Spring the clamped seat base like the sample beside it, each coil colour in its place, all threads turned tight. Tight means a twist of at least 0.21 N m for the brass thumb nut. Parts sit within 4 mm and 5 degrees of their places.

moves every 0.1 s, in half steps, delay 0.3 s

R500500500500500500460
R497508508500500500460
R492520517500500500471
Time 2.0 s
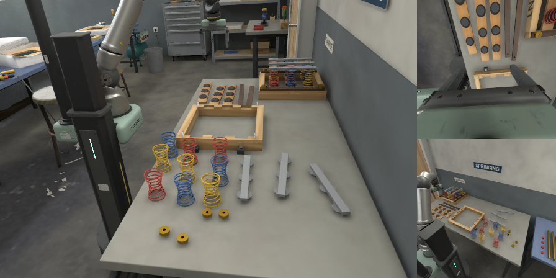C529 R502587639500600500599500483108e431512585

R483542538500498500500
R471564561500496500500
R463576576500496500500
R460578583500496500500
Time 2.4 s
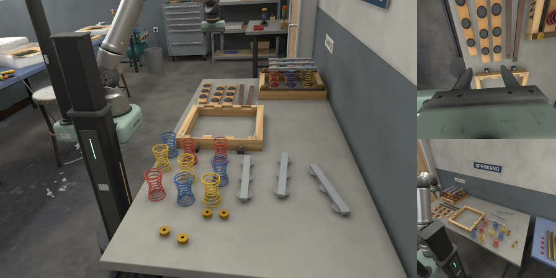C529 R500592643500600500599500483064e432513587

R460580585500496500500
R460582585500496500500
R463586576500496500500
R471588561502496500500
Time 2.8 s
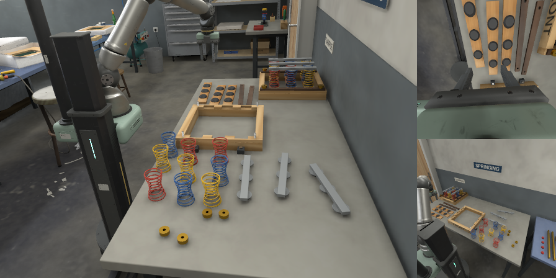C529 R491609661500600500599500487064e436519597

R480592542
R489592523
R495586509
R500578502e524534518
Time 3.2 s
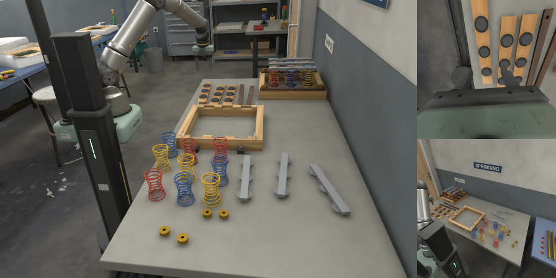C529 R485629674500600500599500489064e440527608

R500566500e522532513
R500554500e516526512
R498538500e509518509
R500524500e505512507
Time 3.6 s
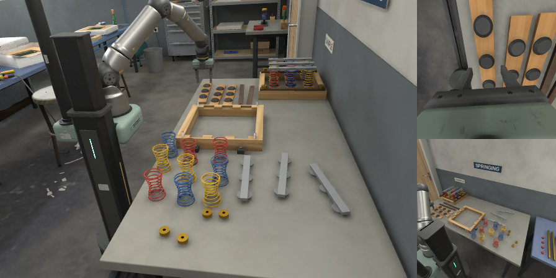C529 R484646676499600500599501489064e445535613

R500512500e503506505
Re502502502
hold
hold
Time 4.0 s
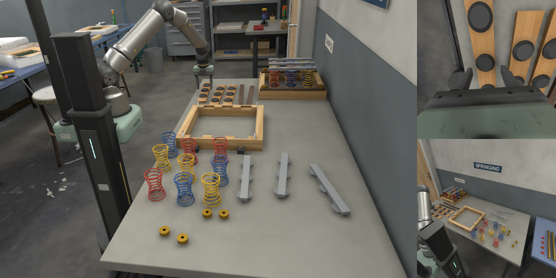C529 R484652676500600500599500489064e446538615

R500500502
R500498514500498500500
R498498530
R493500550
R493500562498500498500
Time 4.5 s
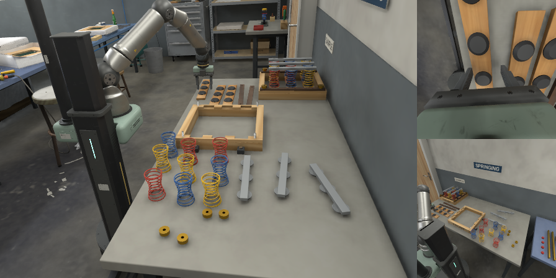C529 R484652676500600500599500489064e446539615

R495500552
R496500532
R500500514
hold
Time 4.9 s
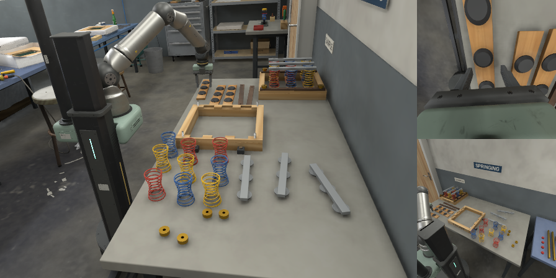C529 R483652687500600499600500490064e445544622

hold
hold
hold
R500500500
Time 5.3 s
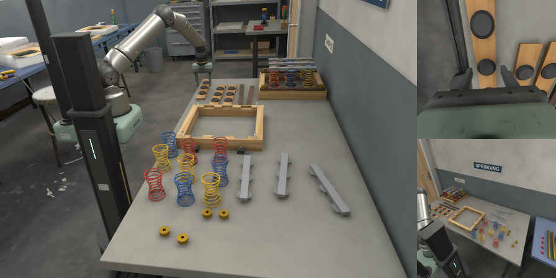C529 R483652690501600500599499490064e445545624

R500504500
R500510500502498502500
R500512500
R500512500
R498512502
R500512500
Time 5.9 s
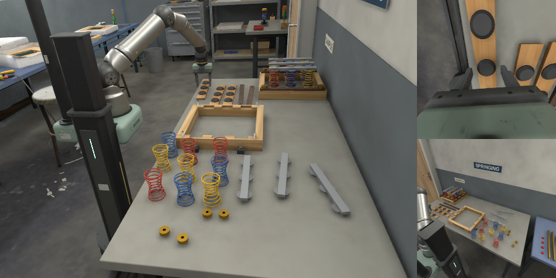C529 R483653690500600500600500491064e446546623

R500510500
R500510500
R500512500
R500512500
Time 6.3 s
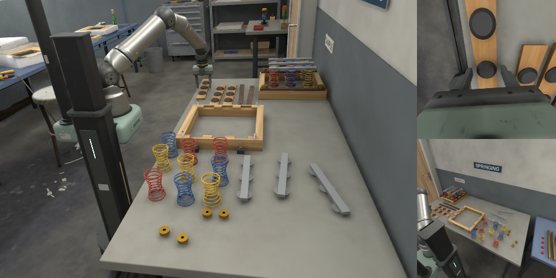C529 R483656690500600500600500491064e446547624

hold
hold
R500500500500500500460
R500500500500500500460
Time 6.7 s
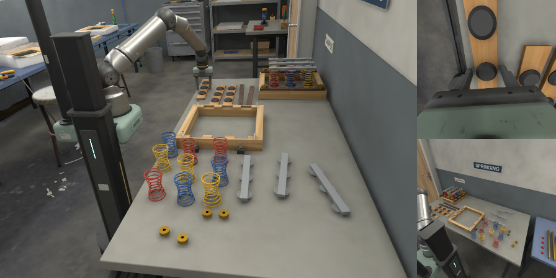C529 R482658690500600500600500491064e446548625

R500500500500500500460
R500500500500500500490
R500500500500500500490
R500500500500500500490
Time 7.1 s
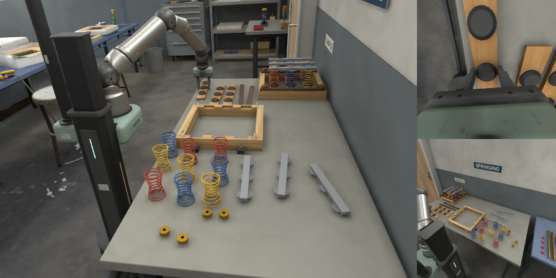C529 R482658690500600500600500491049e446548625

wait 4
R500486486
R501468466
R502440442
R501420419500502500500
R502414401
R501424393
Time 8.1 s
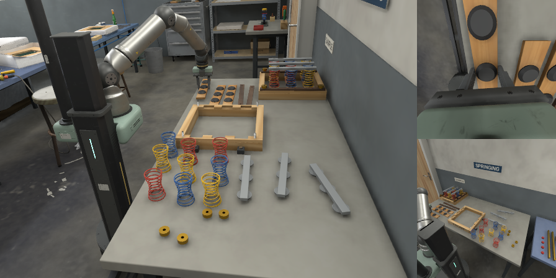C529 R483654685500600500600500491049e445541619

R502448387e479436418
R501470381498502502500e481448421
R503486377
R501494379500502500500
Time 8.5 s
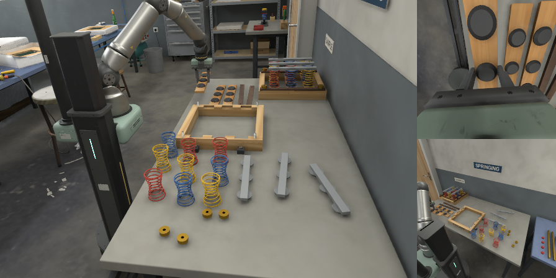C529 R483637663500600501600500490049e440523601

R501500379500502500500
R503500377500504500500
R503500377
R501498377498502500500
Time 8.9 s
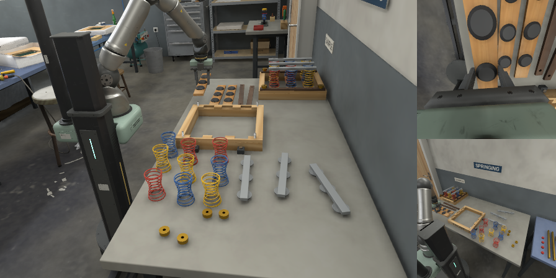C529 R483634637500600501599500489049e435515586

R501498379498502500500
R503498381
R503500379500502500500
R503502379
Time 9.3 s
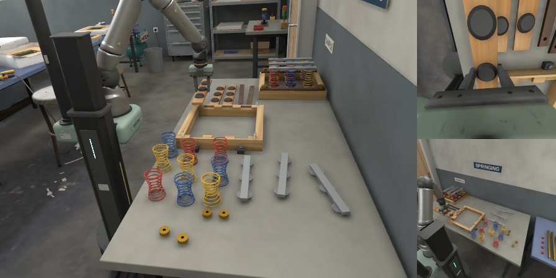C529 R484634609500600501599500487049e430510574

R503508379498502500500
R502518383498502502500e503504450
R502532399
R502542415500502500500
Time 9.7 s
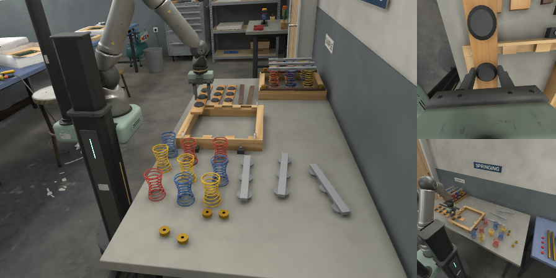C529 R484635583501600501599500486049e427508564

R500536443
R501522466
R500510484
hold
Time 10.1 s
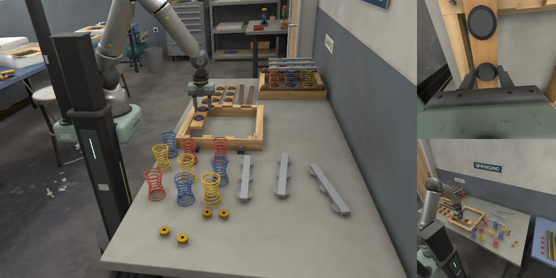C529 R485642562500600500599500484049e431512555

hold
hold
R500500502
R500504502
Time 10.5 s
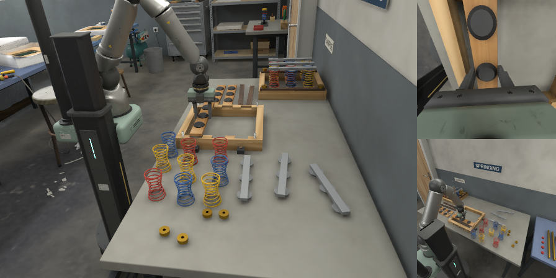C529 R485644559500600500599500484049e432512554

R498510502
R498510500
R498510500
R500510500
R500510502
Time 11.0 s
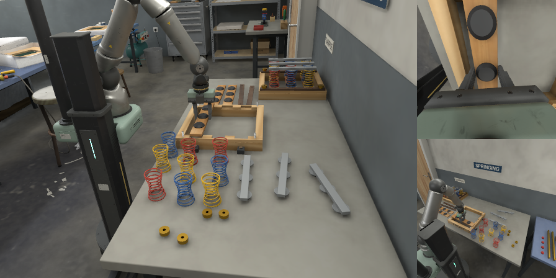C529 R484646559500600500599500484049e433513554

R500508502
R500506500
hold
hold
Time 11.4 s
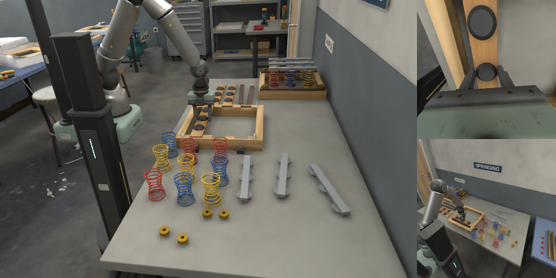C529 R484648559500600500599500484049e435514554

hold
R500502500500500500512
hold
hold
hold
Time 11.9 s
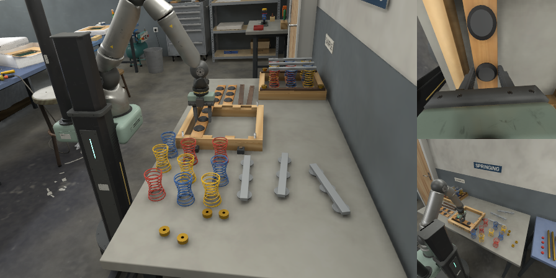C529 R484649559500600500599500484049e435514554

R501492506
R503480519
R506464541
R513448568
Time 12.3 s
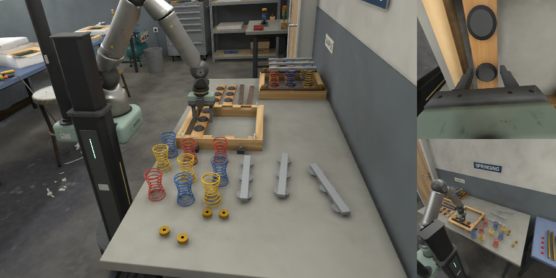C529 R484649559500600500599500484061e435514555

R517446591
R519464606
R521484612500500500497
R520494616
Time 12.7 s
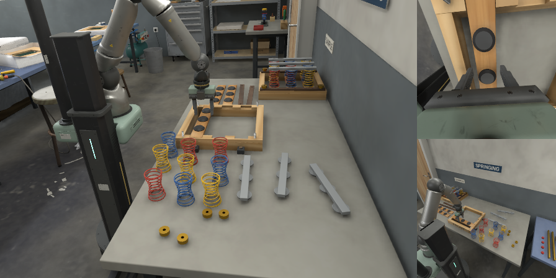C529 R487640571500600500599500484061e430510562

R520500616
R520502616502502500500
R522500616e532524545
R522500616e532526547
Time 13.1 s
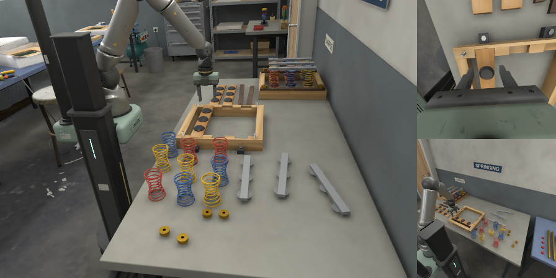C529 R491636596500600500599500484058e434513572

R522504614e531530555
R520510614e530536559
R521524612500502500500e533546563
R521544610e539558568
